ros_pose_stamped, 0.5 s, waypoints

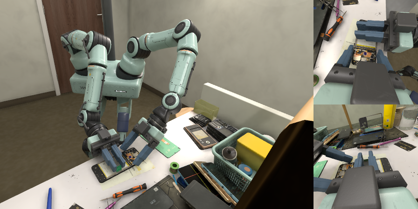R 545 195 31, 73 65 -19, 66 -75 0, 19. L 486 225 20, 49 -56 -67, -75 -66 0, 72. Camera 938 299 477, -87 0 -49, -5 100 8
right_pose: {position: {x: 0.5446, y: 0.1948, z: 0.0310}, orientation: {x: -0.721, y: -0.273, z: -0.595, w: 0.227}}
right_gripper: {position: 0.0190}
left_pose: {position: {x: 0.4859, y: 0.2251, z: 0.0203}, orientation: {x: 0.833, y: -0.375, z: 0.370, w: 0.169}}
left_gripper: {position: 0.0723}

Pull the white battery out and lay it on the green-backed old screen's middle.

right_pose: {position: {x: 0.5500, y: 0.1981, z: 0.0237}, orientation: {x: -0.721, y: -0.273, z: -0.596, w: 0.228}}
right_gripper: {position: 0.0140}
left_pose: {position: {x: 0.4840, y: 0.2260, z: 0.0134}, orientation: {x: 0.834, y: -0.378, z: 0.366, w: 0.167}}
left_gripper: {position: 0.0639}
